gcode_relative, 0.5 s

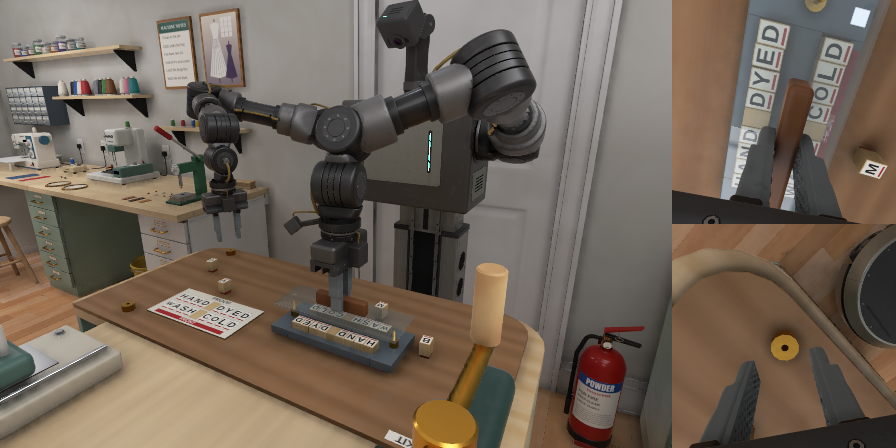R 376 -394 65, 0 0 -100, -88 47 0, 40. L 564 93 86, 0 0 -100, -100 -3 0, 15. Base. Camera 1103 445 433, -79 -53 -30, -55 84 -2

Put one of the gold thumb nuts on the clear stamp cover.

T1 G91 G1 X-0.4 Y0.6 Z-4.6 A0.0 B0.0 C2.6 S40.4
T2 G91 G1 X0.2 Y-0.3 Z-0.6 A0.0 B0.0 C0.0 S0.4
